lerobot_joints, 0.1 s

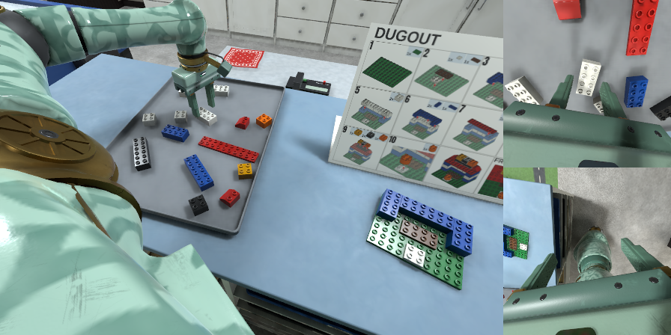R joints 158 75 -99 129 -112 148 -141, 339 -323 296, 0 0 -100, -63 -78 0, 110. L joints 60 91 -51 97 120 -98 -44, 436 552 47, 1 0 -100, -99 -16 -1, 46. Torso joints 179. Base. Head 50 51. Camera 190 58 445, 41 48 -78, 76 -65 0
{"right_j1.pos": 157.8, "right_j2.pos": 75.4, "right_j3.pos": -98.5, "right_j4.pos": 128.8, "right_j5.pos": -112.4, "right_j6.pos": 148.0, "right_j7.pos": -140.8, "right_grip.pos": 100, "left_j1.pos": 59.7, "left_j2.pos": 90.6, "left_j3.pos": -51.0, "left_j4.pos": 96.6, "left_j5.pos": 119.5, "left_j6.pos": -98.4, "left_j7.pos": -44.5, "left_grip.pos": 42, "t1.pos": 179.5, "forward.pos": 0.0, "left.pos": 0.0, "turn_left.pos": 0.0, "pan.pos": 49.6, "tilt.pos": 51.1}

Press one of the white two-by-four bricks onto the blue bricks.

{"right_j1.pos": 157.8, "right_j2.pos": 75.4, "right_j3.pos": -98.6, "right_j4.pos": 128.8, "right_j5.pos": -112.4, "right_j6.pos": 148.0, "right_j7.pos": -140.8, "right_grip.pos": 100, "left_j1.pos": 58.4, "left_j2.pos": 90.2, "left_j3.pos": -52.0, "left_j4.pos": 96.3, "left_j5.pos": 117.8, "left_j6.pos": -95.4, "left_j7.pos": -45.7, "left_grip.pos": 42, "t1.pos": 179.5, "forward.pos": 0.1, "left.pos": -0.1, "turn_left.pos": 0.0, "pan.pos": 49.6, "tilt.pos": 51.1}
